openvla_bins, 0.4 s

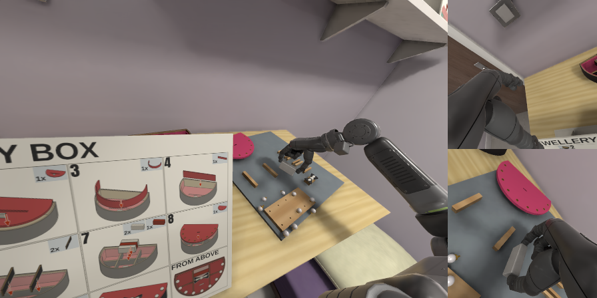R 243 58 549, -20 78 59, -72 -52 46, 35, tips 15 13 124, 15 82 125, 6 44 68, -10 41 61, -21 40 55. L -274 -141 67, -19 79 59, 59 57 -57, 96, tips 15 12 123, 23 -106 124, 6 -106 125, -10 -40 66, -21 -39 60. Base. Head -38 22. Camera 387, 20 -78 -59

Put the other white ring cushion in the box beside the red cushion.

103 94 105 133 110 115 83 128 126 128 128 129 128 128 128 128 128 128 128 128 128 129 128 128 128 128 128 128 255 128 128 128 128 128 128 128 128 128 128 128 128 128 128 128 128 128 128 128 128
